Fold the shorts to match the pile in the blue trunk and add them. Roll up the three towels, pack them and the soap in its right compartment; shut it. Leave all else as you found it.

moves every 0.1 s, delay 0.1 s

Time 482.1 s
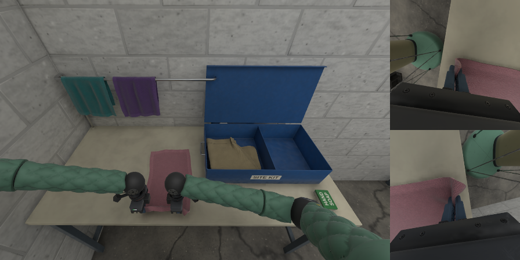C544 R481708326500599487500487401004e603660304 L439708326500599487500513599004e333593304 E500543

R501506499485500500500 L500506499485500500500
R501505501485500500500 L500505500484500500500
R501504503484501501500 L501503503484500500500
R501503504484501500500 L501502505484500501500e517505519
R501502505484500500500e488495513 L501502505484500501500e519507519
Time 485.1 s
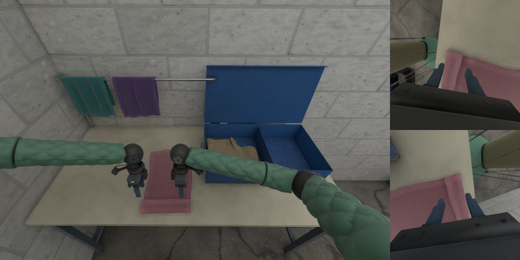C544 R485691342500597474500474403050e606643321 L435691341500596474500526596050e333581308 E500543

hold
hold
hold
L500499498
R501499498
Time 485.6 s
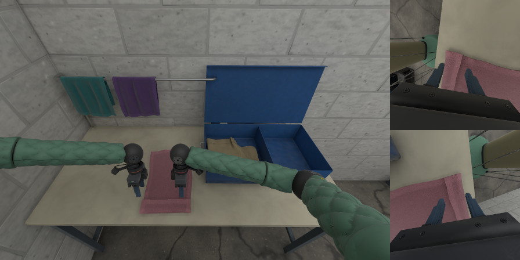C544 R485691341500596474500474404050e606643321 L435691341500596474500526596050e333581307 E500543

L500499498
hold
hold
hold
R500499499 B500500499
R498499500 L499498499 B499500497
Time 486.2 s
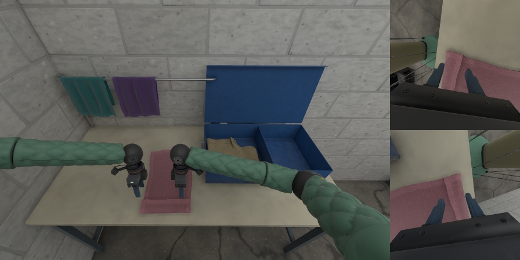C544 R485691341500596474500474404050e606643321 L434691341500596474500526596050e333581307 E500543

R496498501500499500500 L496498498500499500500 B498501494
R494498501500498500500 L493498498501498500500 B496501491
R491498502501497500500 L491499497501497501500 B495502488
R489499502501497500500 L490499497500497501500 B494502486
R487499504500497500500 L488498497500497500500 B493502483
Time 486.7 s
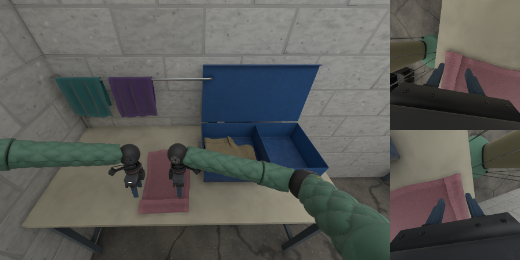C544 R482691342501597474502474404050e603643323 L432691341501597474497526597050e331581304 E500543

R486499504500496500500 L486498498500496500500 B492502482
R485498505500496500500 L485499497500496500500 B492503479
R483499504500496500500 L484499496500496500500 B491503478
R482499504500495500500 L483499496500495500500 B491503477
R482499503500495501500 L483498495500495500500 B490503476
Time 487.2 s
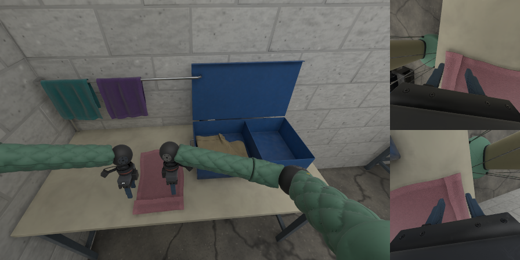C544 R474691345503596474508474404050e595642327 L424691340502597474491526596050e326579298 E500543

R482498503501495501500 L483498495500495500500e494496490 B490503475
R482498503501495500500 L483499495500495500500e493495489 B490503476
R482498503500496500500 L484498495500496501500e493496489 B491503477
R483499503500496500500 L484498495500496500500e494497489 B491503478
R485500502500496500500 L486499495500496500500 B492503480
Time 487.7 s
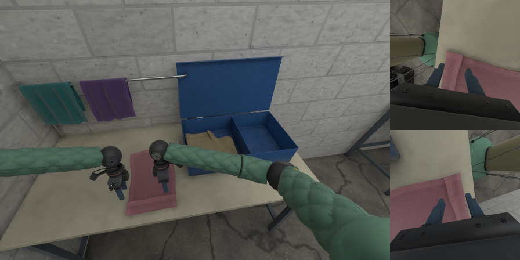C544 R464691347505597474517474405050e584641331 L415691338505597474482526595050e321576290 E500543

R486498501500496500500 L487499495500496500500 B492502482
R488498501500497500500 L489498495500497500500 B493502483
R490498500500497500500 L491498496500497500500 B494502486
R492498500 L494498496 B496502489
R494498500 L495499497500499501500 B497501492
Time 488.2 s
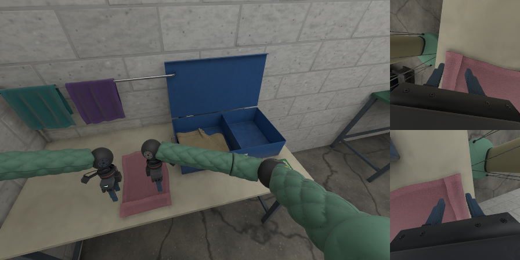C544 R457691348507596474523473406050e577640333 L408691336507596474476526594050e318575283 E500543

R497499500501499501500 L497499498500499501500 B498500494
hold
hold
R501498499500500500500
hold
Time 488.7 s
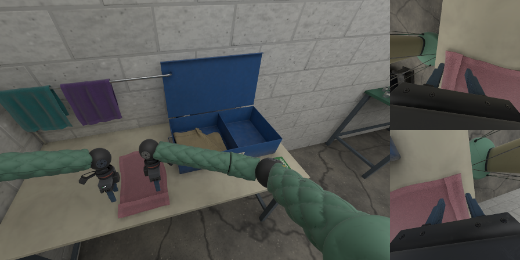C544 R455691349506597475525474407050e575640333 L407691336506596474475526593050e317574282 E500543

hold
hold
hold
hold
E508503
E531509
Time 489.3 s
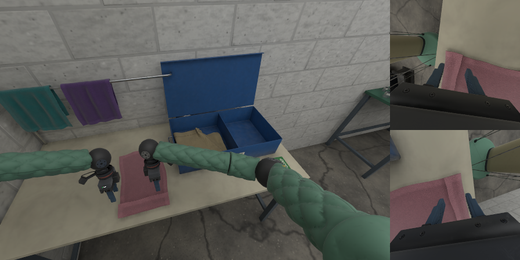C544 R455691349507597475525474407050e575640334 L407691336506596474475526593050e318574282 E500543

E559517
E577522
E572521
E548514
hold
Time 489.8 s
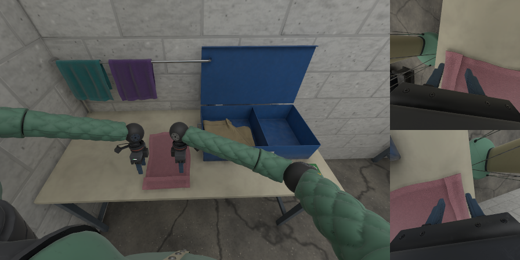C548 R488689357500597474500474403050e600638311 L438689357500596474500526596050e338573328 E515547

hold
hold
hold
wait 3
L501499500501501499500
L501501502502503498500
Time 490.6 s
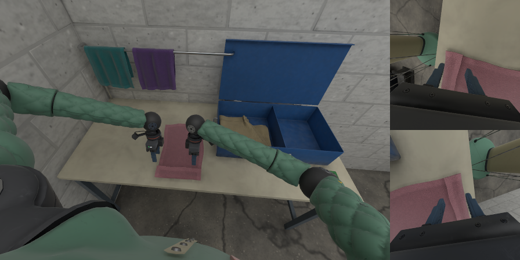C550 R499688358498597474491474404050e607638303 L449689362497596474508526596050e347572342 E520549

L502504505504505496500
L503507508506508494500
L503509511508511492500
L504510513510514490500
L505510516512517489500
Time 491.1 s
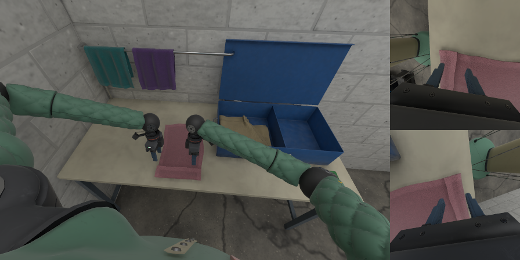C550 R499688358498597474491474404050e607638302 L450692366503598482521517596050e346573341 E520549

L506510518514520488500e499502498
L506510519516523487500e499501498
L507509520519526487500
L507507519521528488500
L508505517523531488500
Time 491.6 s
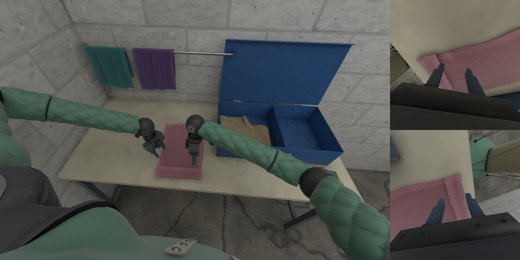C550 R499688358498597474491474404050e607638303 L453698376521598502556486582050e343573338 E520549

L508501515525533488500
L509499512527535489500
L508496507527535490500
L508494502528535491500
L507492496530535492500
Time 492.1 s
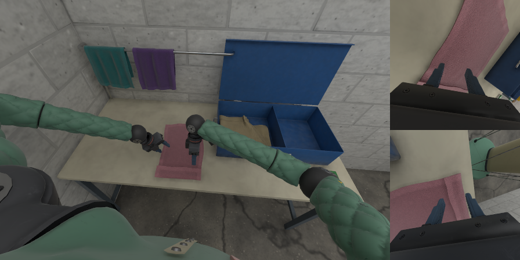C550 R499688358498597474491474404050e607638303 L457699384548585522582447523050e339573333 E520549

L507491490531536492500
L505490485530534492500
L504490480530534492500e497502495
L502490475529533492500e498500497
L500489474528530492500e499498499
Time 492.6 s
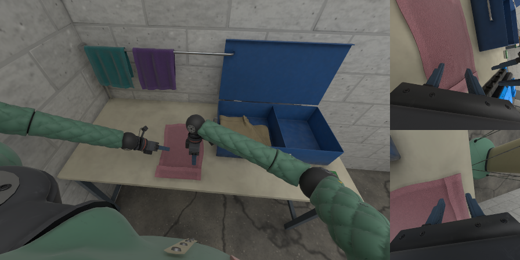C550 R499688358498597474491474404050e607638303 L460695379574563523563446445050e335574326 E520549

L498491471526528492500
L497491472524525492500
L495492470522524493500
L494492471519521493500
L494493475516518493500e500499501
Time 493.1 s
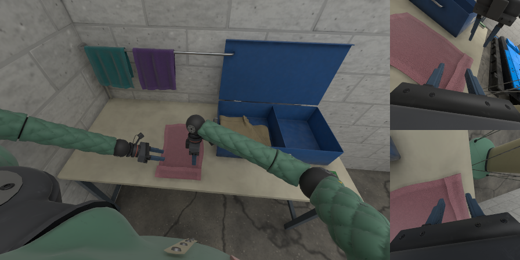C550 R499689358498597474491474404050e607638303 L458691365589544507520476405050e332573323 E520549

L494495478513515494500e502501503
L495495481511512495500e501500502
L496496485508509496500
L497497490505505498500
L499498495
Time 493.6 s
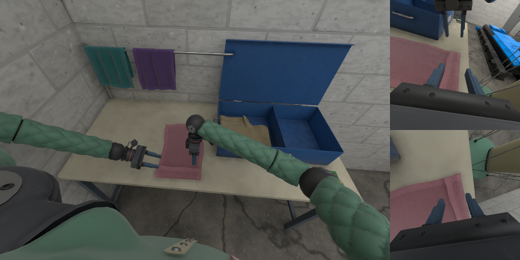C550 R500689358498597474491474404050e607638303 L455689355594535493494498400050e331572321 E520549

L500498498501501500500
hold
hold
hold
hold
R500499500501499501500
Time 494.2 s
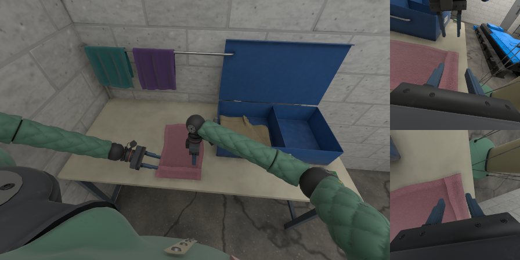C550 R500689358498597474491474404050e607638303 L455689354594534492491500400050e331572321 E520549

R498501501503497502500
R497503503504494503500e499495505
R496505506506491505500
R495506508508489506500e502491507
R494508509510487507500e504490507
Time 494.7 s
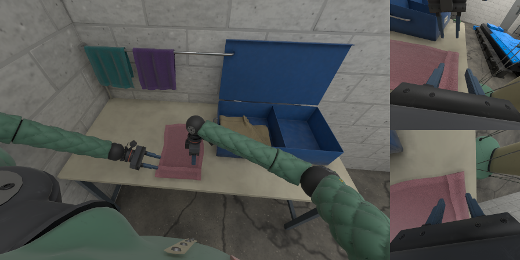C550 R498690360495598479500479402050e608637303 L455689354594534492491500400050e331572321 E520549

R493508511512485508500e505488508
R492509513514482509500e505488507
R492508513515479509500e506487507
R492508514517476508500e507486508
R491508514518474508500e508485508
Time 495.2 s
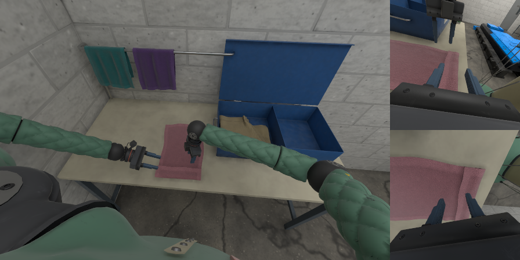C550 R494695366485599497530502405050e613631306 L455689354594534492491500400050e331572321 E520549

R492506514520473508500e509483508
R493504513521471508500e510482507
R493503511523469507500e510482506
R493501508525467506500e510481506
R494499505525467506500e511480506
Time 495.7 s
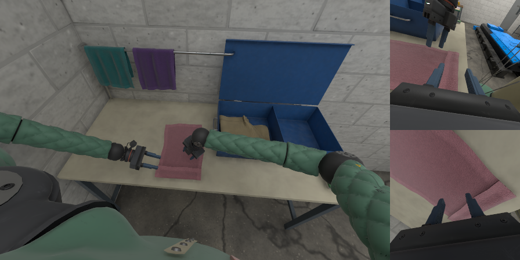C550 R490699374467592520569538439050e619621309 L455688354594534492491500400050e331572321 E520549

R496498502526466505500e512480506
R497496498527466505500e511479506
R499494494526467504500e510479506
R501493491527468504500e510478506
R502493487527468504500e510477506
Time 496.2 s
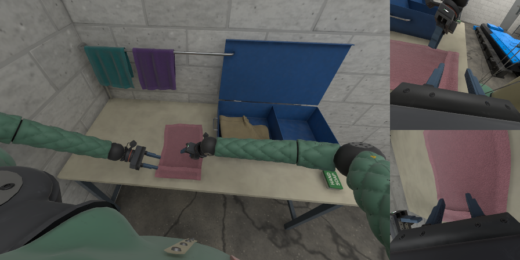C550 R487699375443576533582557509050e627611310 L454689354594534492491500400050e331572321 E520549

R504492483527470504500e509476506
R507491481526471504500e508475507
R509491479525473504500
R510490478524475505500
R511490477522477505500
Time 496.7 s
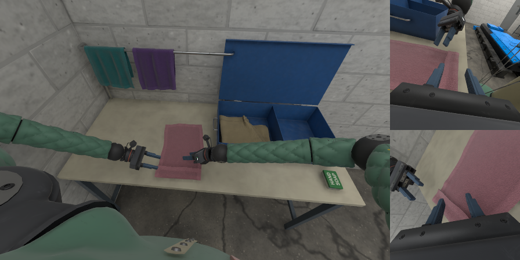C550 R489695367422556528556541572050e634602310 L454688354594534492491500400050e331572321 E520549

R511491476520479505500e502477508
R511491478518482505500e501479508
R512491479516484505500e501483506
R512492481514487504500e500485506
R511493484511489504500
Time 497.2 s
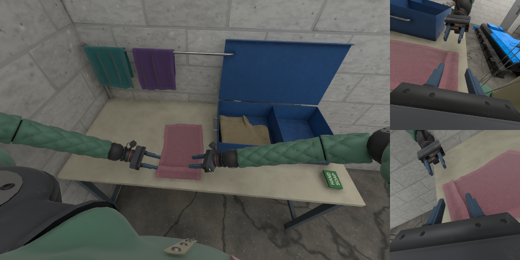C550 R495691356410541516523514596050e639593310 L454688354594534492491500400050e331572321 E520549

R508494487509491504500
R506495490507493503500e497493505
R504497492504496502500e495494506
Re494496506
hold
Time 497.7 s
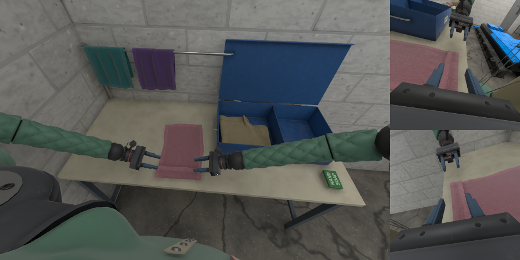C550 R499688351406534508509500600050e641589311 L454688354594534492491500400050e330572321 E520549

hold
R500500499500500499512 L502500498500500500511
R495510500e491514502 L507510498500500501500
R489520501500500498523e488526500 L512521498500500502523
R486528500500500498500e484533499 L515527498500500502500
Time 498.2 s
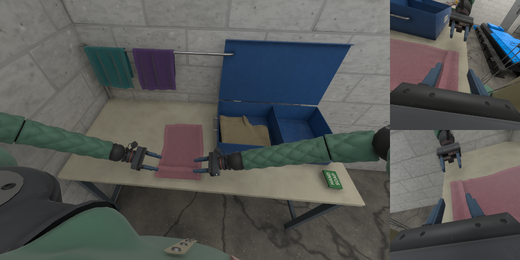C550 R498692351407535508508500600060e640590311 L456692354593535492491500400071e332574322 E520549

R486526502501500497513e483529500 L515527499500500502511
R487528501500500497500 L515527499501500503500
R487525501500500498500 L514525498
R491519499 L510519498
R496511498 L505512498500499501500
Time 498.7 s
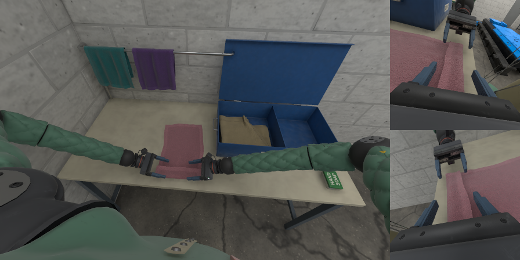C550 R490706352408539507508500600084e633604310 L463706354592538492491500400084e339584329 E520549

R500508498 L502508498
R500507499 L501507498
R500508499e493509500 L502507498
R499508499e494511498 L502507499
R500508499 L502507499
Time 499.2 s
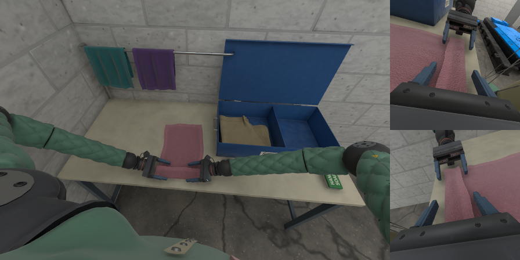C550 R490711352408539507508500600084e630609309 L464711354592539493492500400084e342588331 E520549

R499506499 L501507499e505511501
R500503499 L501504499
hold
hold
hold
